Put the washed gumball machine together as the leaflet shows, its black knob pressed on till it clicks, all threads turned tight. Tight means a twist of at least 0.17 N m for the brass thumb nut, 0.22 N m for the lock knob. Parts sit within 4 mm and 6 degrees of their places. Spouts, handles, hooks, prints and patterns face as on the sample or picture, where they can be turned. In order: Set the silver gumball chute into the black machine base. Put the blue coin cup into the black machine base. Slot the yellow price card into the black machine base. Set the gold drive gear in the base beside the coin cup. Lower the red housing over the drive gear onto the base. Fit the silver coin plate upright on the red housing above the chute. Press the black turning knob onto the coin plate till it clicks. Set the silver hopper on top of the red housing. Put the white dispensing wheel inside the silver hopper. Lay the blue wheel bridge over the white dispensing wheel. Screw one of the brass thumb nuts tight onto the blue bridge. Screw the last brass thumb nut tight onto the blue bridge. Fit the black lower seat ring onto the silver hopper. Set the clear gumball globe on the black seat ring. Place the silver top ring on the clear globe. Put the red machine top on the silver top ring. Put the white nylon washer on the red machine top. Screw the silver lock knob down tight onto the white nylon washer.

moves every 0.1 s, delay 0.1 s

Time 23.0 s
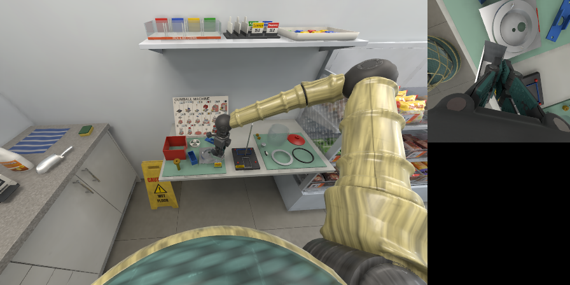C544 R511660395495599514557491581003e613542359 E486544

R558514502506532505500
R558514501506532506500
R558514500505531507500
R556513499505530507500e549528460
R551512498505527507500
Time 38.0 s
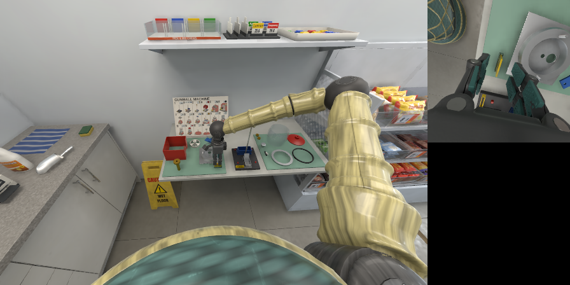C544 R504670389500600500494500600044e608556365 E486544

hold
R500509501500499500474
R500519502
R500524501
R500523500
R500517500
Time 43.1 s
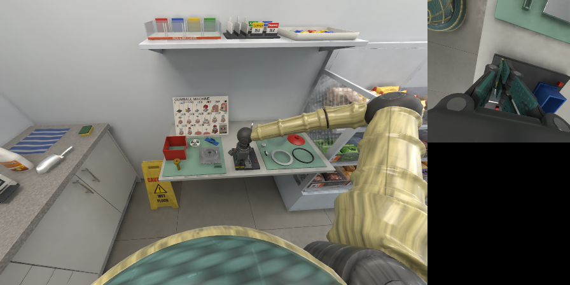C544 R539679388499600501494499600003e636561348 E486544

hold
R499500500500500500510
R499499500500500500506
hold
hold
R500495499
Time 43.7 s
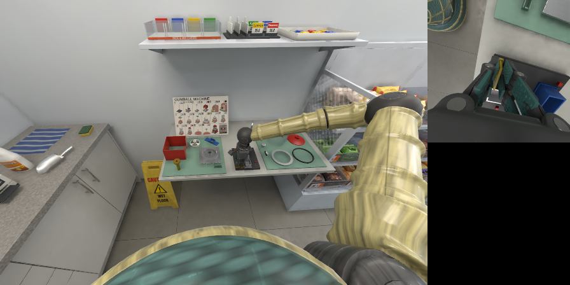C544 R539679388499600501494499600012e636561348 E486544

R500486499
R498477500500500500540
R495474500500500500540
R485477499500500503540e499494499
R469485499499499507500e495501505
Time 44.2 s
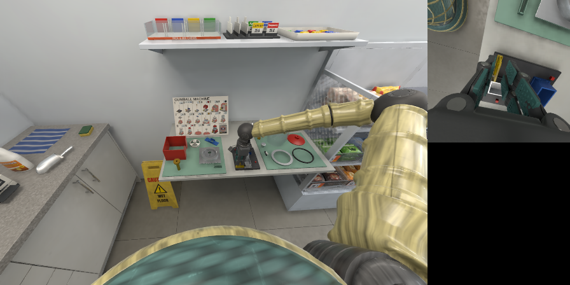C544 R538671388499600501494499600033e637558346 E486544

R454490498499499511500
R442490498499500513500
R435488498499500515500
R433488497499499516500
R433488497499499517500e477510518
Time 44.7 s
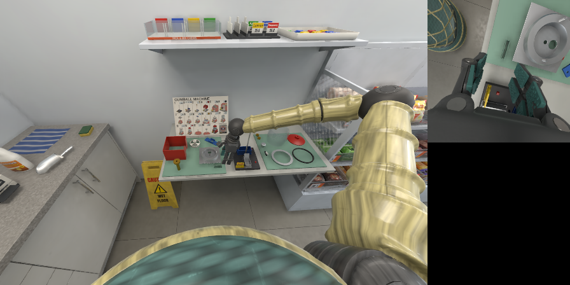C544 R514664387480598499493500600054e629558352 E486544

R434488498499500517500e478513517
R434488498499500517500
R433487498499499517500
R432486498499499517500
R433487497499500517500
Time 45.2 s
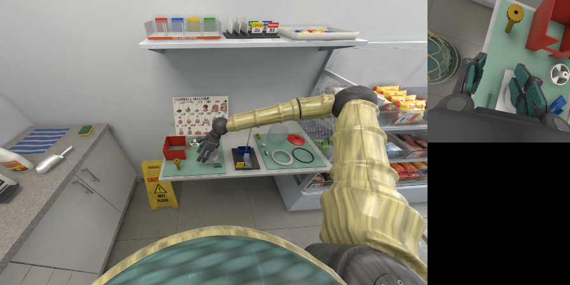C544 R478658386453588496492500600054e615563362 E486544

R436489497499500516500
R441489498499500515500
R452492499500500512500
R467497499500500509500
R480502499500500506500
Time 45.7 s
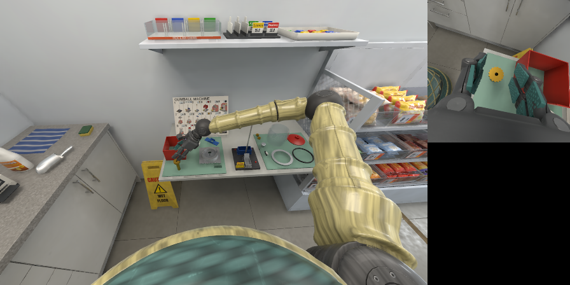C544 R447652384432573494491500600054e599570371 E486544

R492508499
R498507500
hold
R500501500
hold
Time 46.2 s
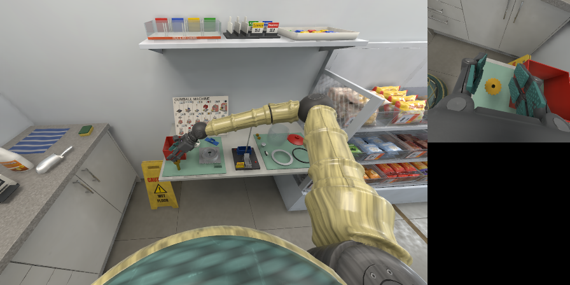C544 R441654384428569494491500600054e596573372 E486544

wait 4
R500500500
hold
hold
hold
R500507501500501500500
R501515502
R501521501
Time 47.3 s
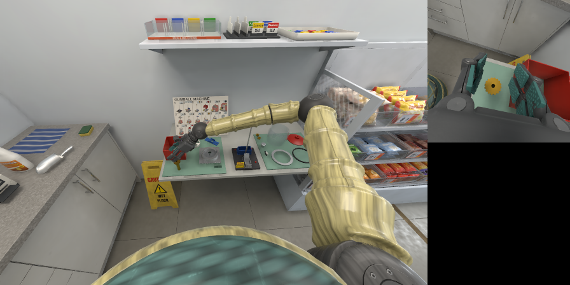C544 R442655385428569494492500600054e596574372 E486544

R500522501
R499520501
R499518500
R500513499e499511500
R500508500e500508500
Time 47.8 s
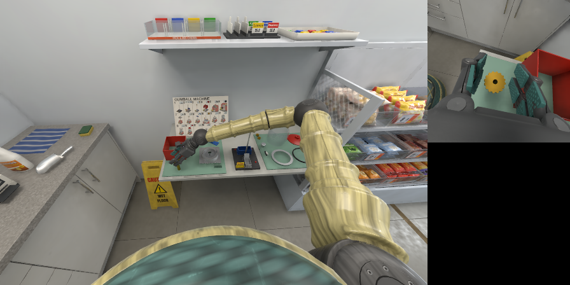C544 R442666385428569494492500600054e594580373 E486544

R500504500500501501500
hold
R500499500500500500500
hold
R500500499500500500474
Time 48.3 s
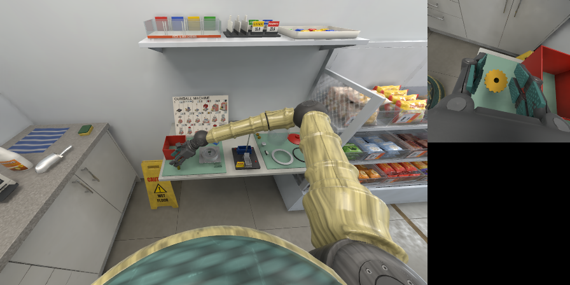C544 R442667385428569495492500600054e594581373 E486544

hold
hold
R499500500
hold
hold
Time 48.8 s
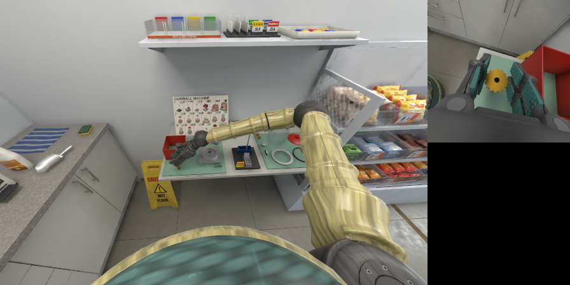C544 R442667385428569495492500600040e594581373 E486544

hold
R500491500
R500481500
R502472500
R506468501
R518470504
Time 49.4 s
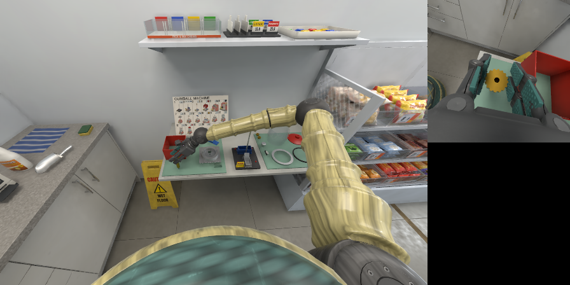C544 R442661385428569495493500600040e596577372 E486544

R531474507
R543473509
R549469511
R551467512
R551467512
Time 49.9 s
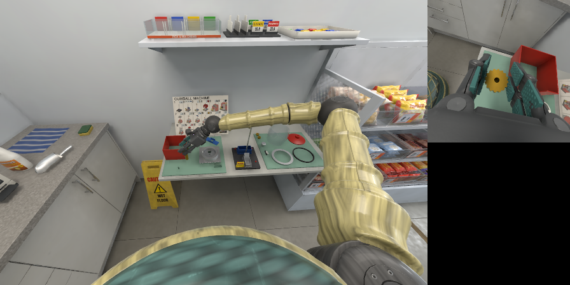C544 R460645389428569495493500600040e614573364 E486544

R552467512
R553468512500500499500
R552467512
R551467512
R551467512
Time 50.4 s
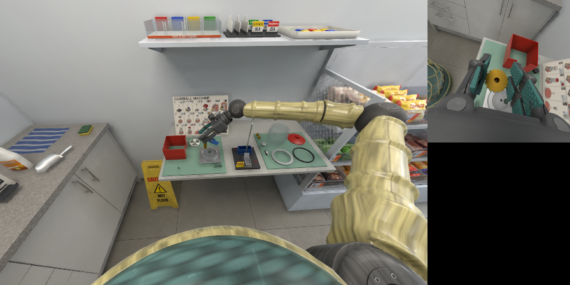C544 R488628396428569495493499600040e637570348 E486544

R552467512
R552467512
R552467512
R552467513
R552467513
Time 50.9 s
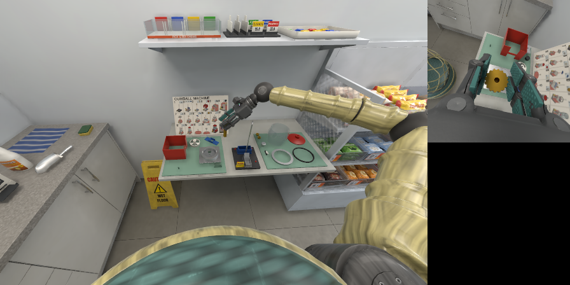C544 R516610403428569495493499600040e653568332 E486544

R552467512500501500500
R550468512
R544471511
R537476509
R526486507
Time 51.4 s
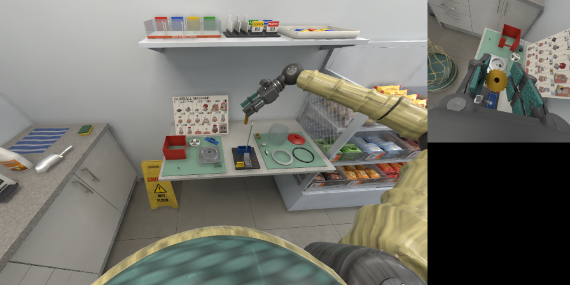C544 R542594409428569496494499600040e661567320 E486544

R516496504
R507503502
R502506501
R499505500
hold
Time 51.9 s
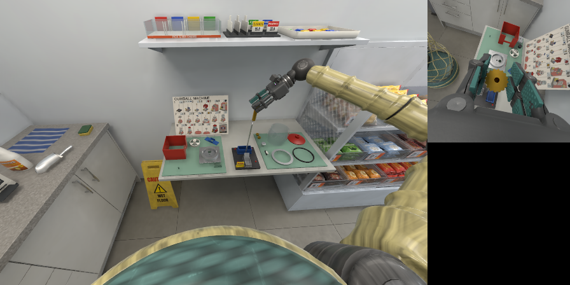C544 R551592412428569496494499600040e663568317 E486544

hold
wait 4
R498498499
hold
hold
hold
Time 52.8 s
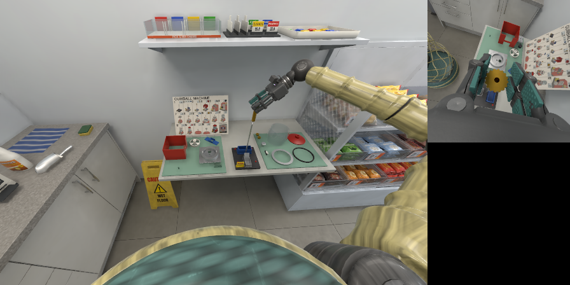C544 R551592412428569496494499600040e663568317 E486544

R499502499
R499504499500500501500
R498505499
R499505500
R499504500
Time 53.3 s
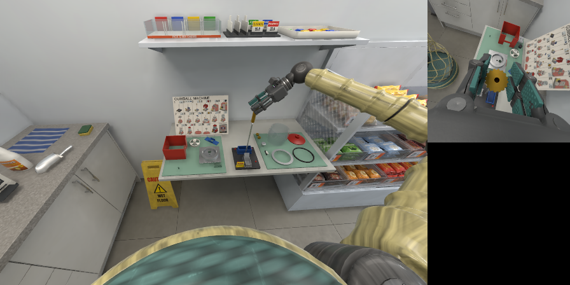C544 R550594411427569496494500600040e663568317 E486544

R499504499
hold
hold
hold
R499508500
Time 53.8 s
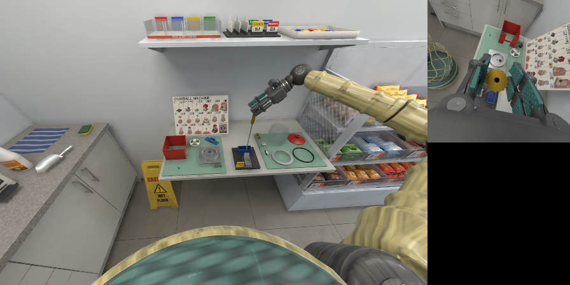C544 R550596411427569496494500600040e663569317 E486544

R499519500e500508501
R499531499
R500538499
R500541499
R500542500
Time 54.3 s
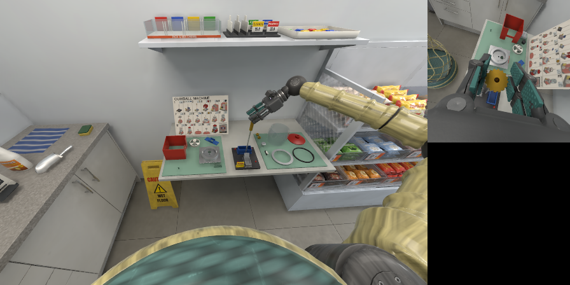C544 R550611411427568496494500600040e664572316 E486544

R499541500
R499541500
R499541499
R499541499
R499542499
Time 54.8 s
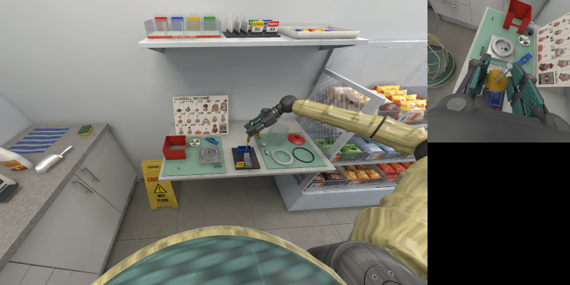C544 R550634411427568496494500600040e663576317 E486544

R499541499
R499541500
R499540500
R499534499
R499526499
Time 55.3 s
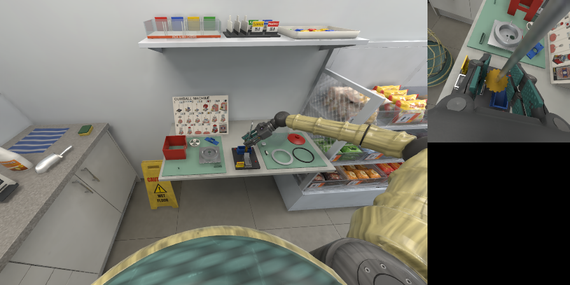C544 R550656411427568496494500600040e661581321 E486544

R499517499
R499510499e498508502
R499507500e499507501
R499506500e498502503
R499503500e498500503
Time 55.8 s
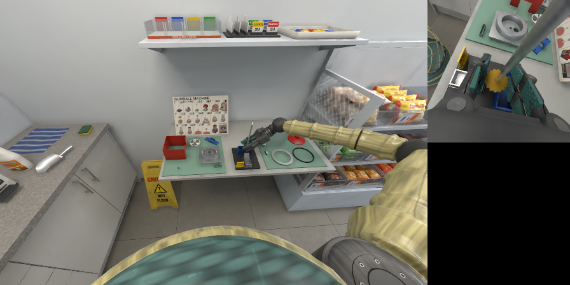C544 R550664411427569496494500600040e660584322 E486544

Re500500500
R499500499500500500500
hold
R499500499500500500510
R499500499500500500508
hold
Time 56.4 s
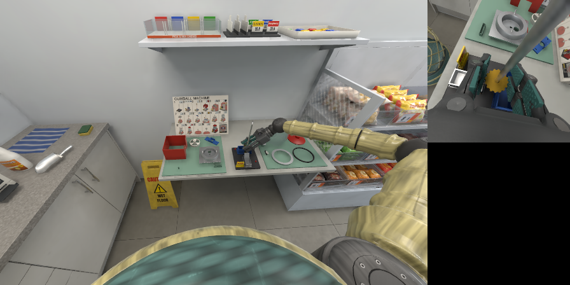C544 R550665411427568496494500600048e660584322 E486544

hold
R500498500
R506493500
R513486500
R517481500
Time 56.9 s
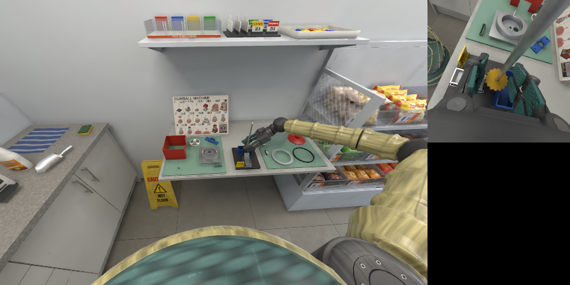C544 R552663411427568496494500600048e661584321 E486544

R516476501
R511466501
R505454500
R503443500
R502436500
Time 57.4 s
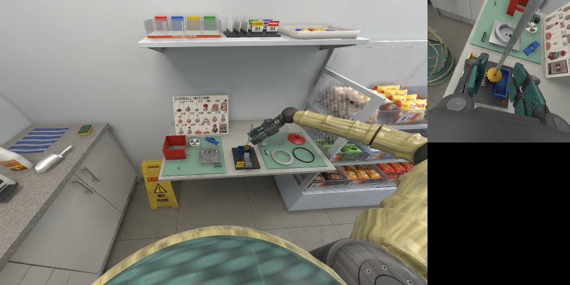C544 R558645412427568496494500600048e664580315 E486544

R500434500499499499500
R498434501
R493435502500500498500
R487436502500500497473
R473443502500500496500e488486519
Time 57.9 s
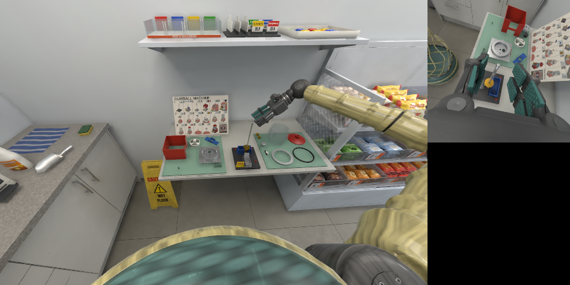C544 R557610413429570496494500600048e665573314 E486544

R459457503500500494500
R447485505500500493500
R441510505501499493500
R440526504501499493500
R441531504501500493500
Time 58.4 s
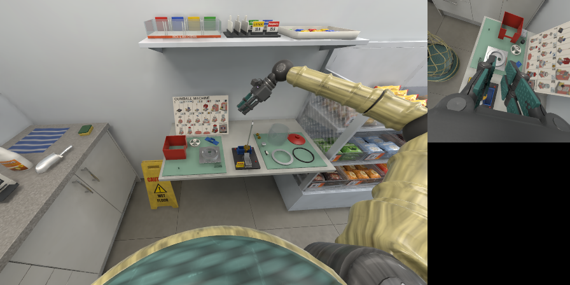C544 R533599415438578496493500600021e655565329 E486544

R442534503501501492500
R442534503501500492500e461497538
R441533503501500491500
R441533502501500490500
R441532501501500488500
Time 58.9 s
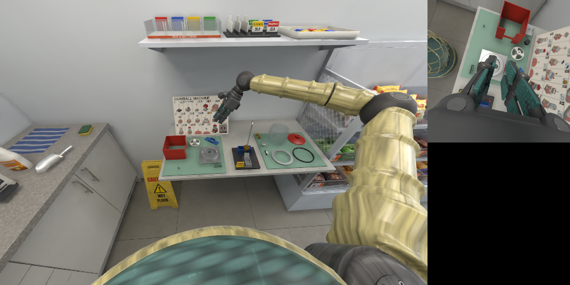C544 R503617417451587497493500600021e634562349 E486544

R442531502501500487500
R442530506502500487500
R442530511502500487500
R442528516502500487500
R443527519501500488500
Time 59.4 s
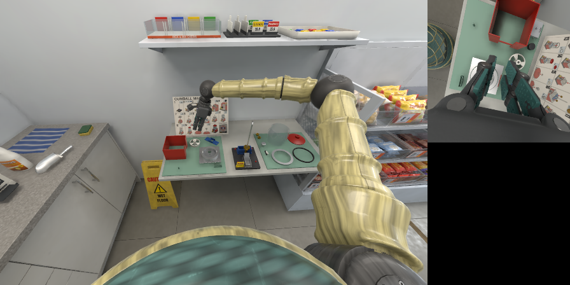C544 R472633420473596498492500600021e600556369 E486544

R443527521501500488500e418508520
R444527523502500489500
R446526524502500490500
R450524523502500490500
R460520518501500492500
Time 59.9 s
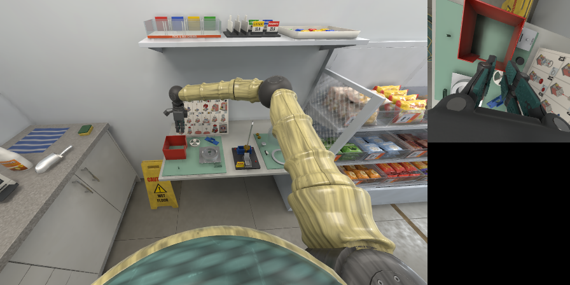C544 R443646432493600499492500600021e556560378 E486544

R472517513501500495500
R487513508
R496511503
R501507501501500500500
hold
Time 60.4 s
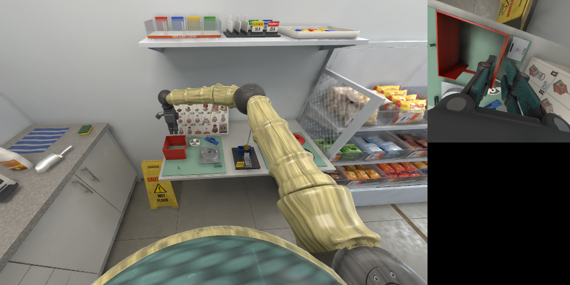C544 R432654436500600500492500600021e534566378 E486544

hold
hold
hold
hold
R500500500
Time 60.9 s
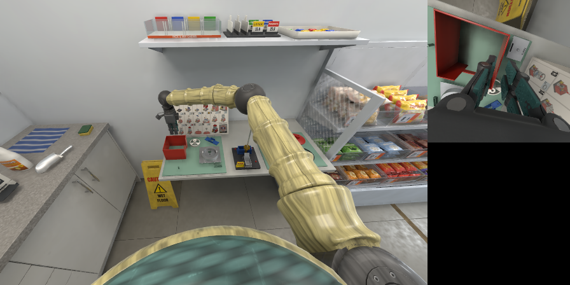C544 R432654437500600500492500600021e534567378 E486544

R501500501
hold
R501500500
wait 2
R501508500
R502517500
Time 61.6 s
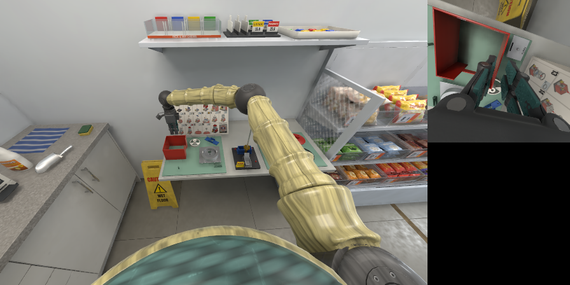C544 R433654437500600500492500600021e534567378 E486544

R501523500500501500500
R500524500
R500523500
R500520500
R500516499
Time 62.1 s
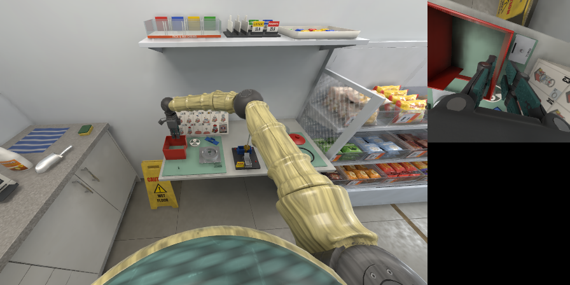C544 R433665437500600500493500600021e533573378 E486544

R499510499
R499504500
hold
hold
R500499500500500500479
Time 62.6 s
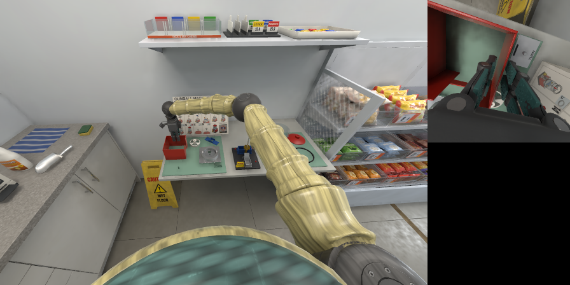C544 R433670437500600500493500600021e533576378 E486544

hold
hold
R500500499
hold
hold
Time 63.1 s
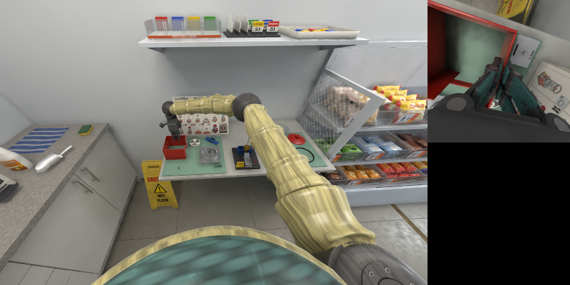C544 R433670437500600500493500600003e533576378 E486544

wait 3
R500490500
R503480499500501500500
R513470496500504500500
R525466493499508500500
R539462491499512500500
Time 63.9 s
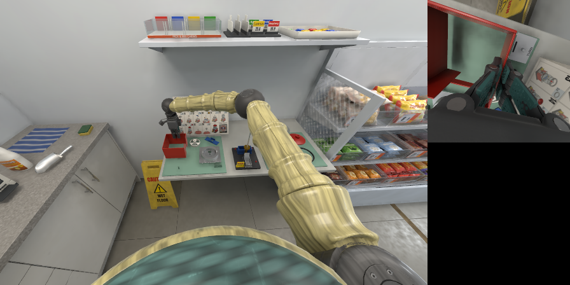C544 R436664436500600501495499600003e537571378 E486544

R548462488498515500500
R552461487498516500500
R553461486498517500500
R553460486498517500500
R553461487498517500500
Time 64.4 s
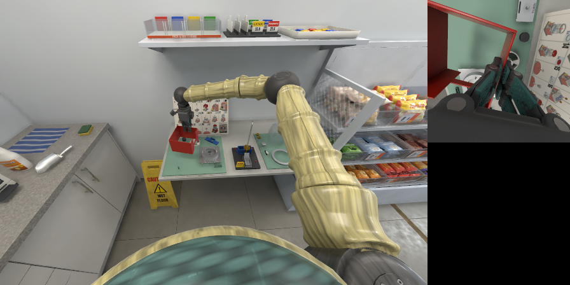C544 R460644430500600502522498598003e564554377 E486544

R553461488499518500500
R553461488499518500500
R553460489498518500500
R553460489498518500500
R554460491499519500500
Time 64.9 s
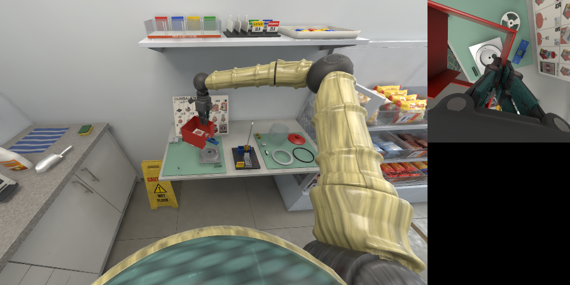C544 R488625424500600502552499585003e592540368 E486544

R554461492499520500500
R556464492498520500500
R557467492499520500500e547495471
R558470491499521501500
R559471491499521501500
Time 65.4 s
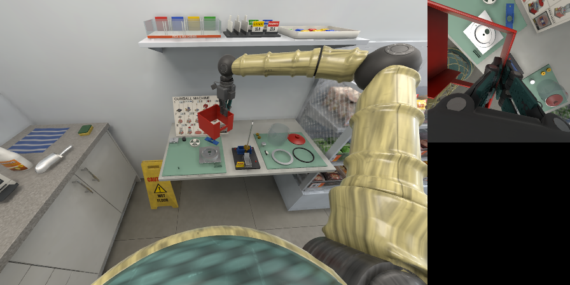C544 R517606420501600501579499562003e617533353 E486544

R560472491499520500500
R560474490499520500500
R560476490499520500500
R560477490499520501500
R553481492499517501500
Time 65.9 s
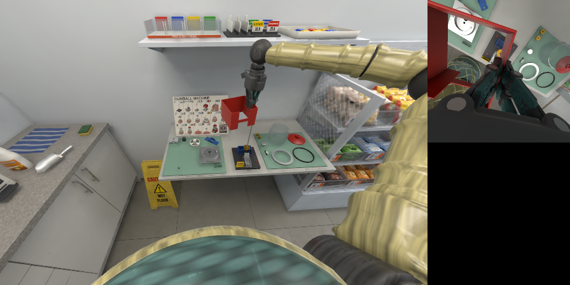C544 R549593416501600501596499529003e640534335 E486544

R543487493500514500500
R528502495500510500500e518514485
R515514497500505500500
R506517499499502500500
R501511500
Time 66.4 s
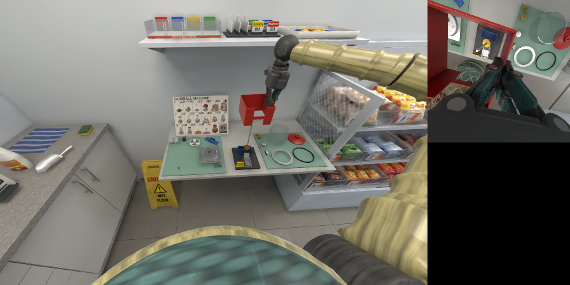C544 R569591413501600501600499507003e651540325 E486544

R499504499
hold
R499497499501500502500
hold
hold
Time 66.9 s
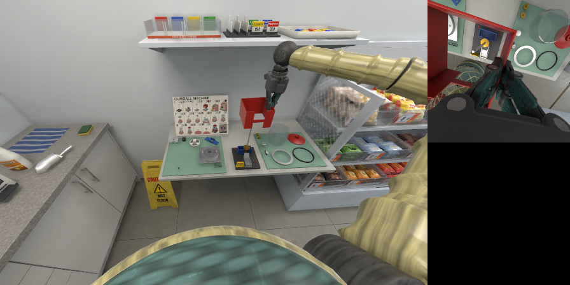C544 R569594413501600501600499506003e652541325 E486544

hold
hold
R498498498
R497498498
hold
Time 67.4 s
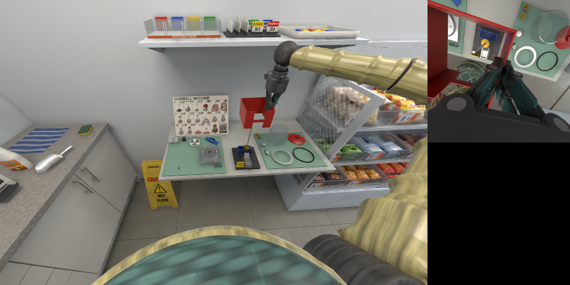C544 R569595413500600501600499506003e652541325 E486544

hold
hold
R498506499500500502500
R498517499500500503500
R499532499
R499542499
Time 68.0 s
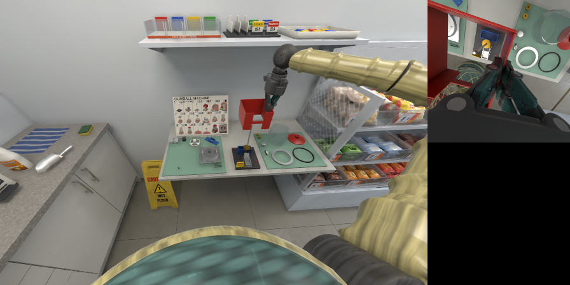C544 R569598413499600501600501506003e653543325 E486544

R499548499
R499548499500499501500
R499548499e501517505
R499547499
R499548499
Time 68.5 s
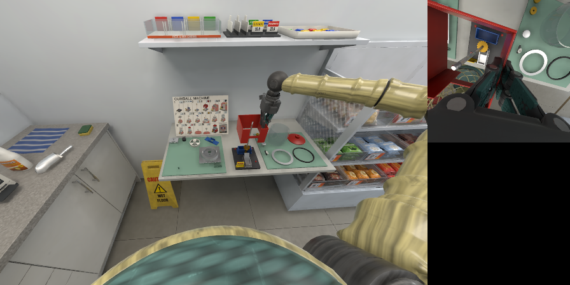C544 R568624412499600500600501507003e653550327 E486544

R499548499
R499548499
R499546499
R499540499
R499531499
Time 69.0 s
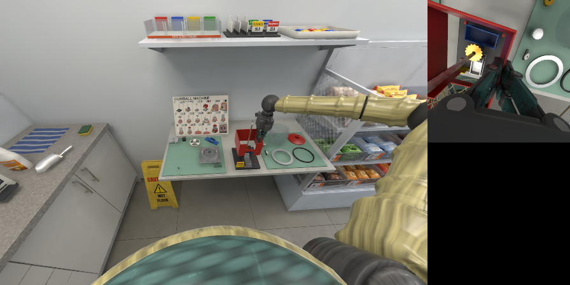C544 R568651412499600500600501507003e651556331 E486544

R499519499
R499510498e499506502
R499503499e501506500
hold
hold
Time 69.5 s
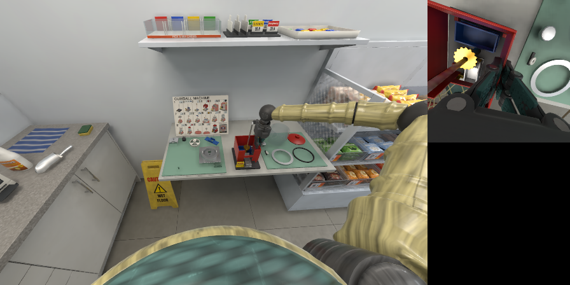C544 R568661412498600500600501507003e650559334 E486544

hold
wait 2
R500500500
R500504500
R500506499
R499506499
